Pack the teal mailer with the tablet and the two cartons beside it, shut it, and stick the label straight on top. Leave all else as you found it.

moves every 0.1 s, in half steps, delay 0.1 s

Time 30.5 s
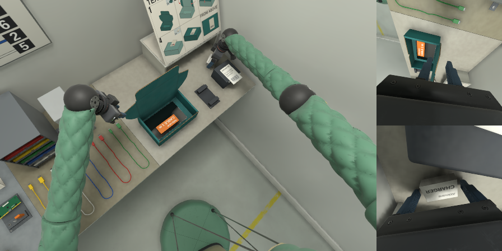C569 R571737441481598508460500409088e620636324 L459680325528593525433500575034e432671192

hold
hold
hold
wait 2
R505464493
R501438487
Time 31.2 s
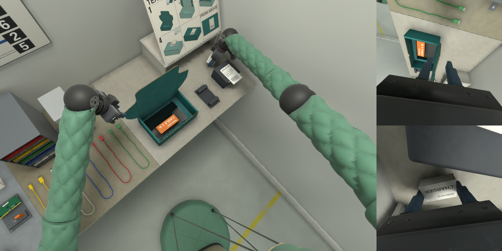C569 R571737441481598508459500409074e620636324 L459680325528593525433500575034e432671192

R486428466500502500500
R460434441500504502500e547512491
R442450425498504502500e534514488
R430462417498504502500
R426472410498504500500
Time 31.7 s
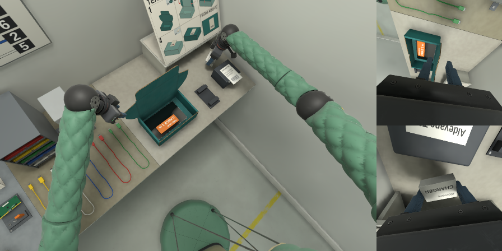C569 R564722431481598509457500410074e640640320 L459680325528593525433500575034e432671192

R435472410
R443474400500502498500
R454474396502500498500
R466478395503498497500
R472480392505498497500
